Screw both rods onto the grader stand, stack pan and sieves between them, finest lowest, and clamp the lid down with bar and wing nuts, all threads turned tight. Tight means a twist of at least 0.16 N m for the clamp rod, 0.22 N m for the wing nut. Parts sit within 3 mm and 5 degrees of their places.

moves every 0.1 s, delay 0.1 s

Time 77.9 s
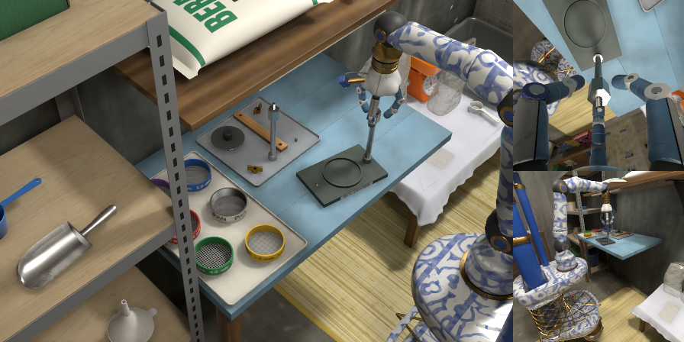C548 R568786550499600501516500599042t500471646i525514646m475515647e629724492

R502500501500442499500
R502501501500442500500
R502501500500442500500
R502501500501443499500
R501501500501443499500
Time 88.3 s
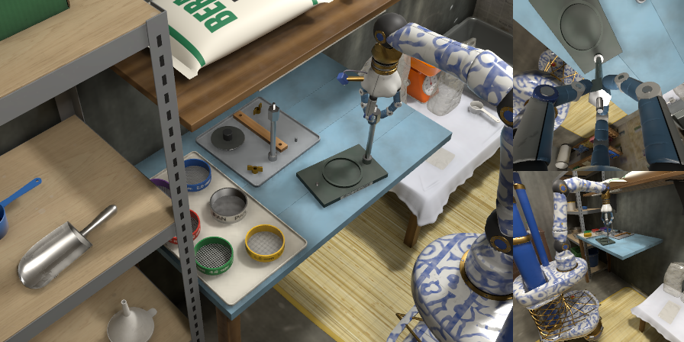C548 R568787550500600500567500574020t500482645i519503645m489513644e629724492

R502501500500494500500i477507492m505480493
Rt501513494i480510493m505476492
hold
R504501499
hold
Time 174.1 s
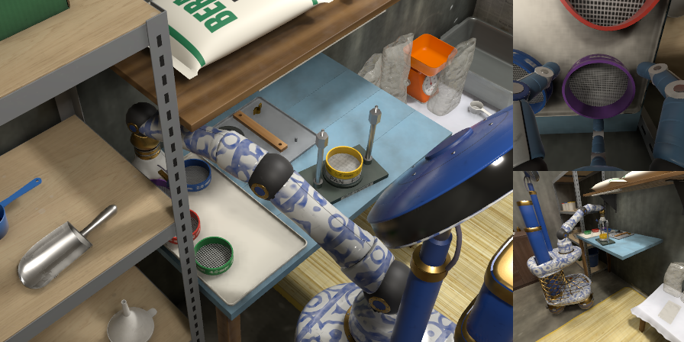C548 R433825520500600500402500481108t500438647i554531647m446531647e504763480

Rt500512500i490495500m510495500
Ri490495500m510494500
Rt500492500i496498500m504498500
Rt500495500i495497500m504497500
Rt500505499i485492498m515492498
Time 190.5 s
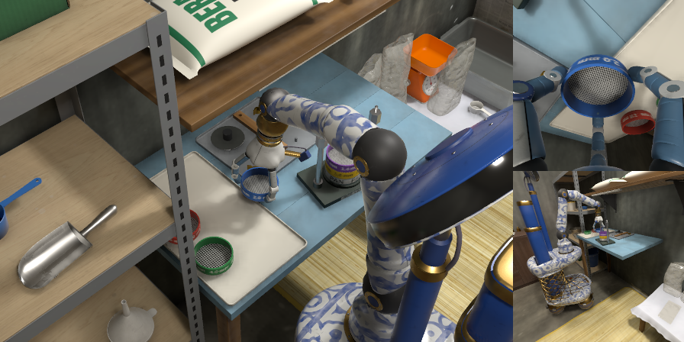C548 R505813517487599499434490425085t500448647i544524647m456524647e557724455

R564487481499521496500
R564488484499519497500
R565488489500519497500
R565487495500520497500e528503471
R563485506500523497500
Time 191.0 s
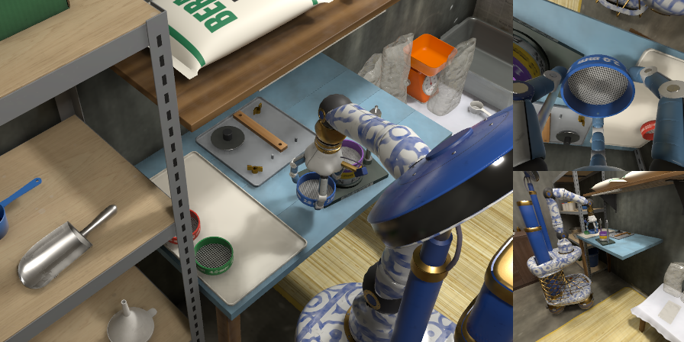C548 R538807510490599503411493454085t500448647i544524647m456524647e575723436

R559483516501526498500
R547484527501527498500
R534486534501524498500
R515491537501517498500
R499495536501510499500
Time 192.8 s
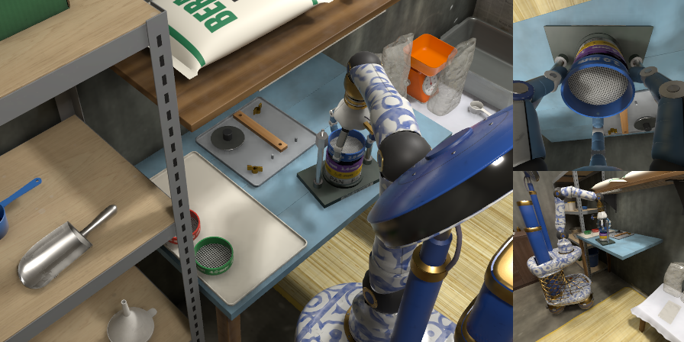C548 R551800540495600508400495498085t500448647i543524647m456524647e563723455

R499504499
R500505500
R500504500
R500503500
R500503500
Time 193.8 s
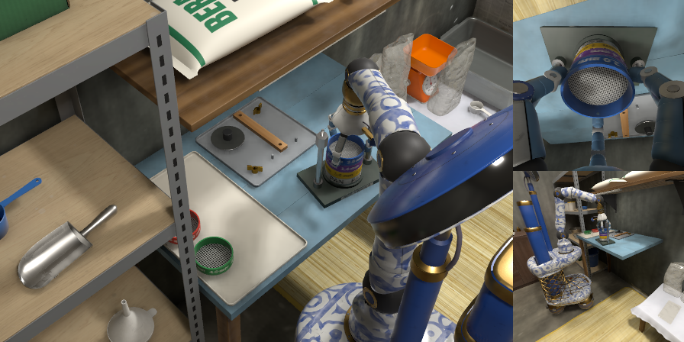C548 R551804540496599509400496497088t500447647i544525647m455525647e563723456

hold
hold
R500500500
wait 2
Rt500513499i482491497m519491497
Rt500504500i494497500m506497500
Rt500499500i501500500m499500500
Rt500499500i501501500m499501500
Rt500498500i501501500m499501500
Rt500498500i502501500m499501500
Rt500494500i506503500m495503500
Rt500492500i508505500m492505500
Rt500494500
Rm496503500
hold
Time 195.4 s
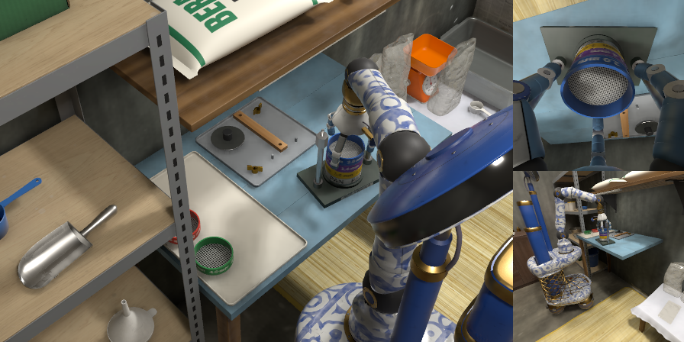C548 R551804540496600509400496497107t500438647i553530647m446530647e563723456

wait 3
R500499500
R500494500
R500488500
R498483498
R493481494
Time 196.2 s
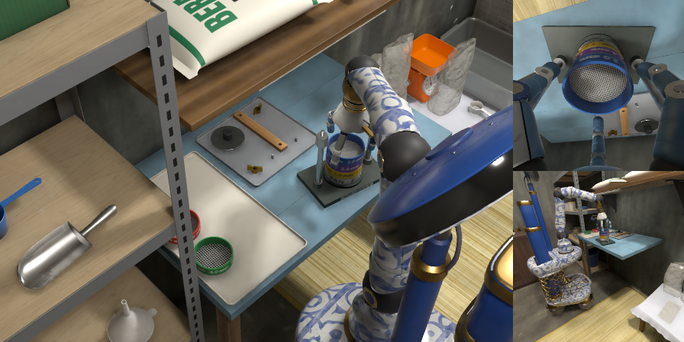C548 R550801540496599509400496497108t500438647i553531647m446531647e563723454

R482483485499498499500
R470488476499495499500
R460496469499493500500
R453503465499492500500
R448511465499491500500
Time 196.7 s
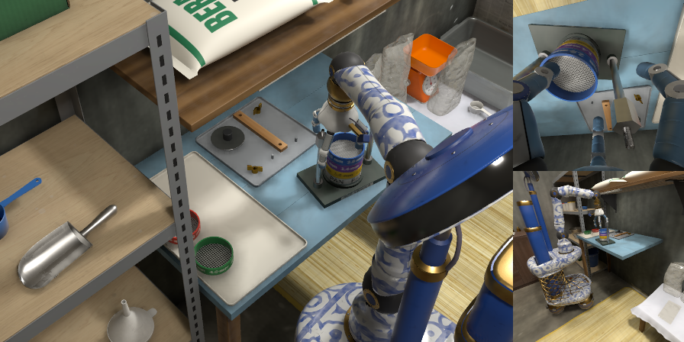C548 R539795531496600508400497492108t500438647i553531647m446531647e566723448

R446517469499490500500
R445522473499489500500
R444523476499488501500
R442521478499488501500
R440517480499487500500
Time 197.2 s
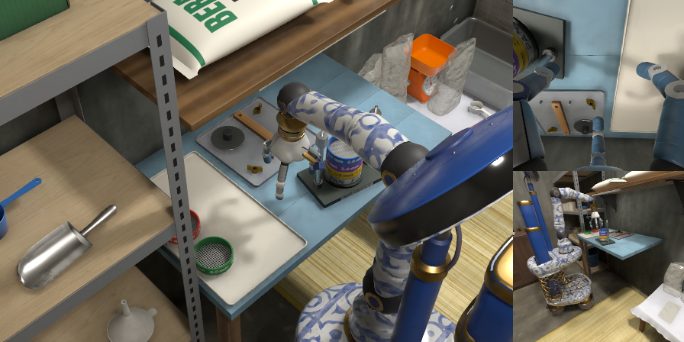C548 R511804515496600507404498473108t500438647i553531647m446531647e562723448

R438514482499487500500
R438512483499487500500
R438512482499486500500
R437512482498486501500
R438512482498487501500
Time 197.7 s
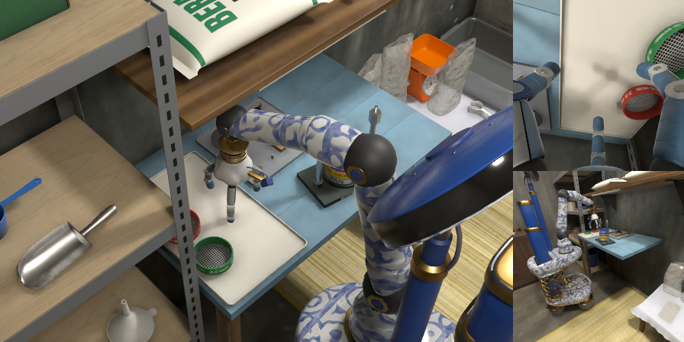C548 R476812504497600504414499449108t500438647i553531647m446531647e541728459

R440513482499487501500
R452511485500489501500
R467507490500492501500
R482504496
hold
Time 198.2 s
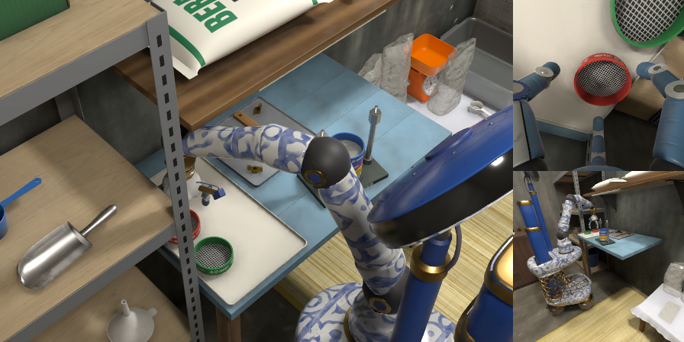C548 R452817496497600502425498434108t500438647i553531647m446531647e526735464

hold
hold
hold
hold
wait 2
R501504500
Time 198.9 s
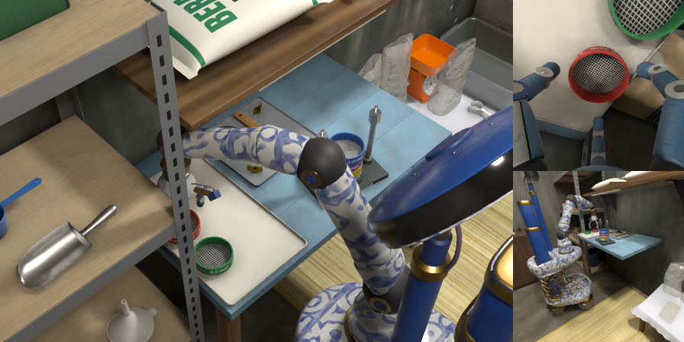C548 R451817496496600502425498434108t500438647i553531647m446531647e526735464

R501509500500500501500
R501514500
R501516500
R501513500
R501509500
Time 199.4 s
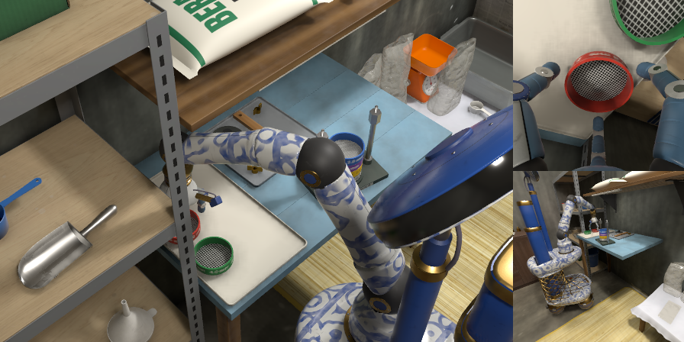C548 R452824496495600502425497434108t500438647i553531647m446531647e526736464

hold
R500501500
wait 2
Rt500507500i496498500m504498500
Rt500512500i491495500m509495500
Rt500512500i490494500m510495500
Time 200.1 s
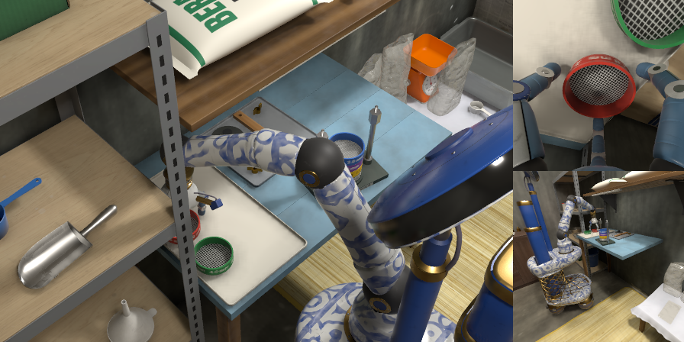C548 R452825496495600502425497434098t500444647i550529647m450529647e526736464

Ri490495500m510495500
Rt500492500i500501500m504498500
Rt500495500i496497500m504498500
Rt500505499i485491498m514492498
Rt500518498i475486495m523487495
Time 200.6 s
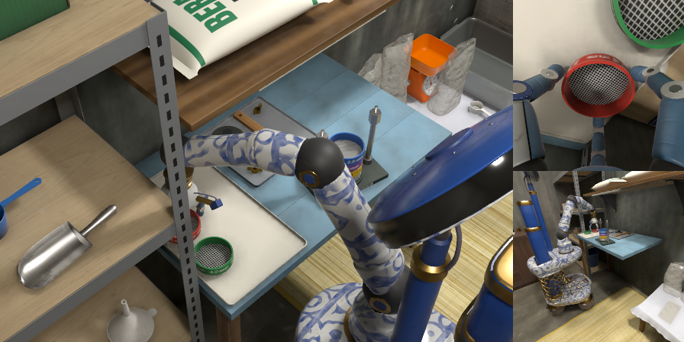C548 R452825496495600502425497434087t500444647i544525647m457524647e526736464

Rt500520498i474486494m525486494
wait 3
Ri476485494
hold
R500497500
R500492500500499500500
R500486500
R500480499
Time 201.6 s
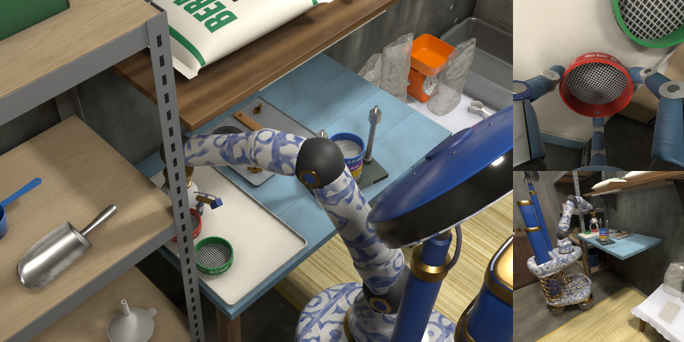C548 R452823496495600502425497434084t500446647i543524646m459523647e526736464

R500479499
R500484500
R500490500
hold
hold
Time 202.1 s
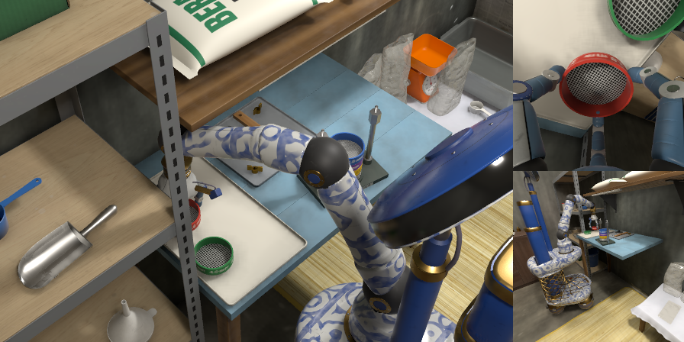C548 R452815496495600502425497434084t500446647i543524646m459523647e528734463

hold
R515497503500502500500
R532493505500504500500
R550489508500506499500
R559488508499508499500
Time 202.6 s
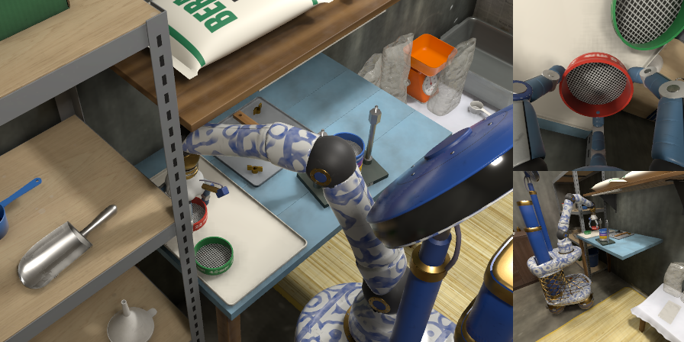C548 R460813497495600502423497437084t500446647i543524646m459523647e537730460

R564487510499509499500
R566487510499509498500
R565487511499509498500
R565486511500509498500
R565485510500509498500
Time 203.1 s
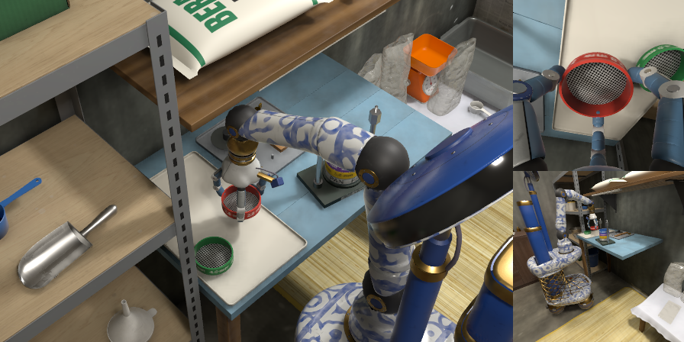C548 R490807502495600501414497448084t500446647i543524646m459523647e554724452

R565484508499509498500
R565483506499509498500
R565482504500509498500
R564482504500509498500
R564483508500511498500
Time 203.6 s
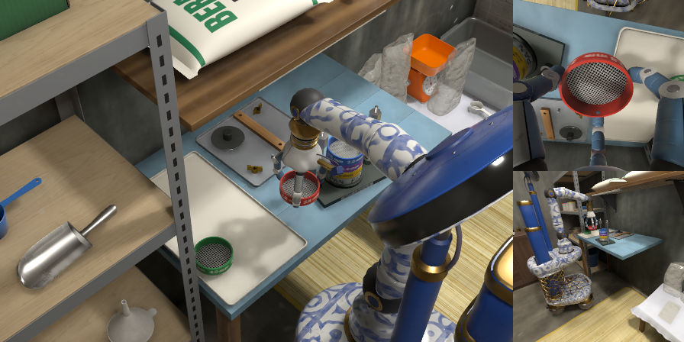C548 R527798506496600502407497464084t500446647i543524646m459523647e574723436

R562486517500514498500
R557489526501516498500
R547493534501516499500
R535496539501515499500
R516499540500511499500
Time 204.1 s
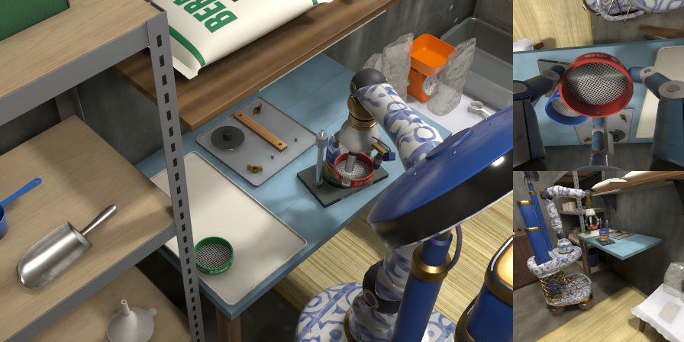C548 R555793518497600503401497489084t500446647i543524646m459523647e573723438

R499500538500507499500
R487501537501503499500
R482502535
R483502529
R487501521
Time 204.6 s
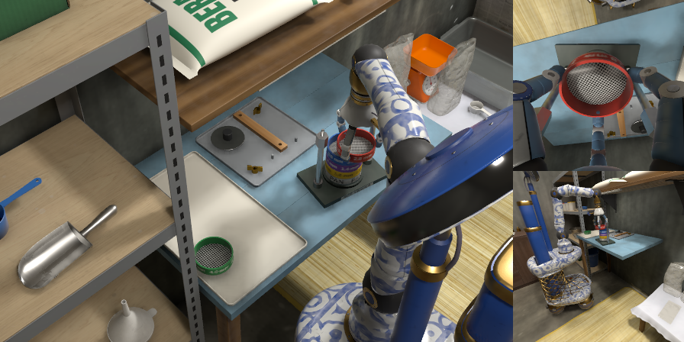C548 R552793536498600503400499498084t500446647i543524646m459523647e563723455

R493500511
hold
hold
R500500500
hold
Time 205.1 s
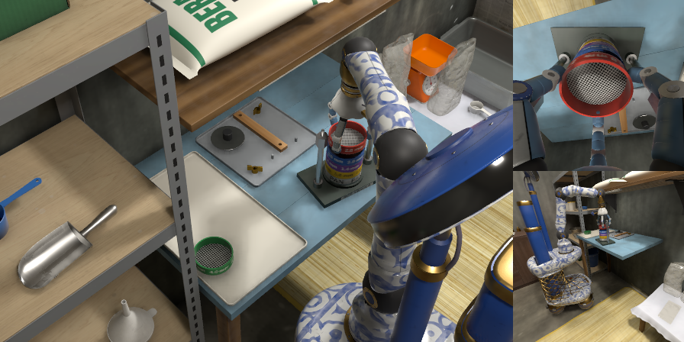C548 R550793540498600503400499498084t500446647i543524646m459523647e561724458

R500501500
R499503500
R499505500
R500505500
R500504499
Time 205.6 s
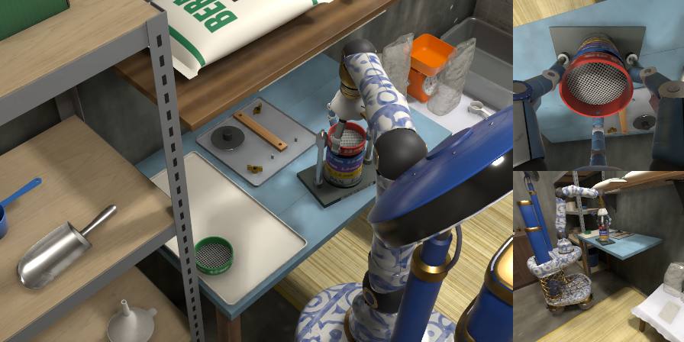C548 R550795541498600504400499498084t500446647i543524646m459523647e561724458

R500503500
R500503500
R500504500
R500504500
R500504500
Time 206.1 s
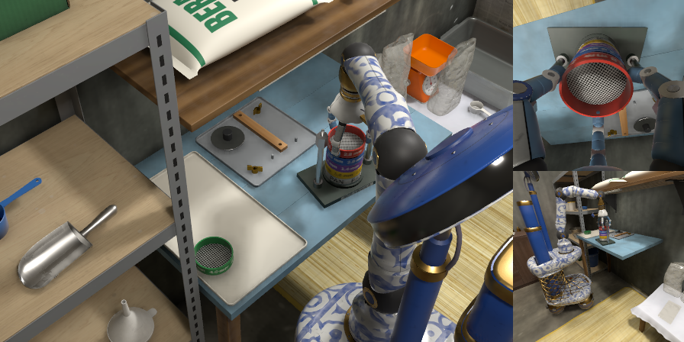C548 R550797540498600504400499498084t500446647i543524646m459523647e561724458

R500503500
R500499500
hold
R500500500
hold
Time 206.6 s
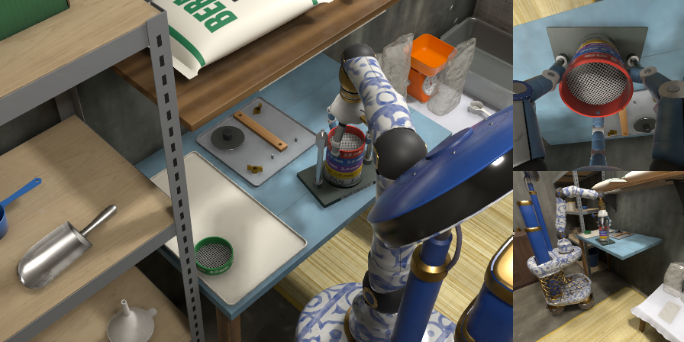C548 R550798541498600504400498498085t500445647i543524646m459523646e561724458

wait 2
Rt500516499i479488496m520489496
Rt500507500i491495499m509495499
Rt500499500i501500500m500500501
Rt500499500m499501500
Rt500498500i501501500m499501500
Rt500498500i501501500m498501500
Rt500496500i504502500m496502500
Rt500492500i510506500m489506500
Rt500495500i508505500m491506500
Rt500499500
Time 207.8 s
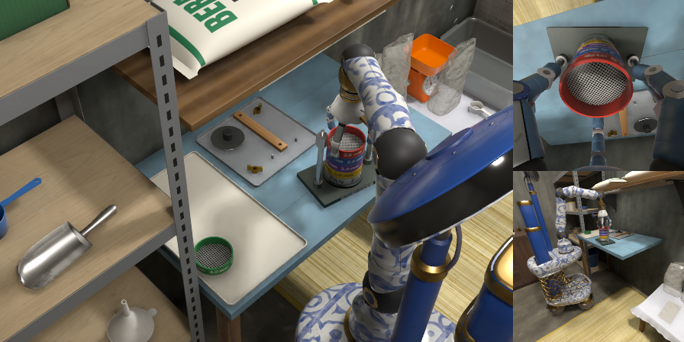C548 R550798540498600504400499498106t500436647i552530647m448529647e561724458

hold
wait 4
R500496500
R500490499
R499485498500499500500
R497482495500498500500
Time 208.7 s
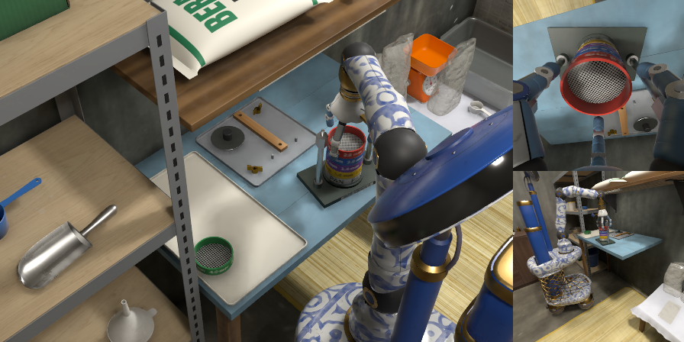C548 R550795540498600504400499498107t500438647i553530646m447531647e561724457

R489484485500494500500
R480488474501490500500
R469494465501487500500
R462500460500485500500
R457508460500486501500
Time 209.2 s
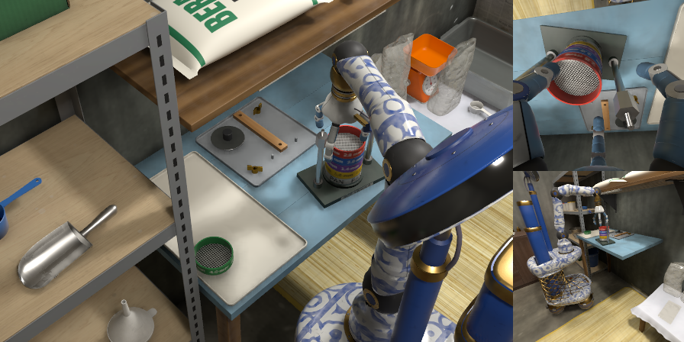C548 R540789528498600505402499482107t500438647i553530646m447531647e567722447

R454514462500488501500
R451519466499490501500
R451522468499491501500
R452523468499491501500
R452522466499490501500
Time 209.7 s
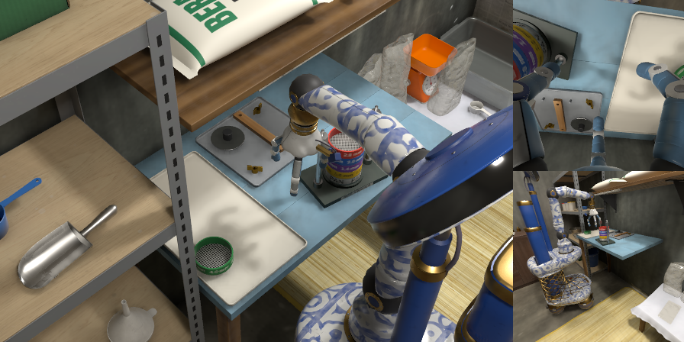C548 R515798510497600505407499463107t500438647i553530646m447531647e567722444

R451521465499490501500
R453519464499490502500
R453519462499489502500
R454519462499489501500
R454519462500489501500
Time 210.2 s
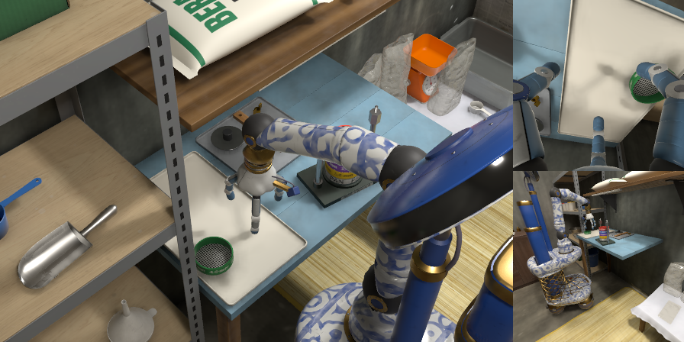C548 R491808491495600503416498446107t500438647i553530646m447531647e558723447

R455519463500490502500
R462516469499492502500
R472512477499494501500
R485506488
R495502495
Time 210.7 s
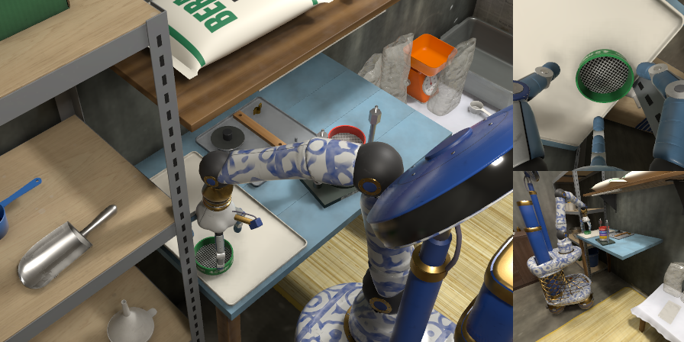C548 R472816475494600503425498434107t500438647i553530646m447531647e548725450

hold
hold
R501505501500500501500
R502510501
R501515501
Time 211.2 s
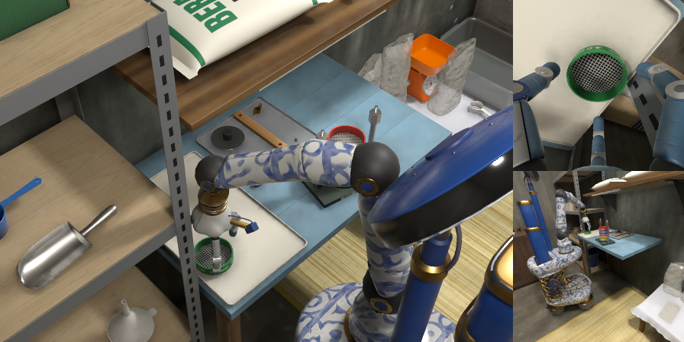C548 R472818475493600503425497434107t500438647i553530646m447531647e548725450

R501516501
R501514501
R500509500
R500505500
hold
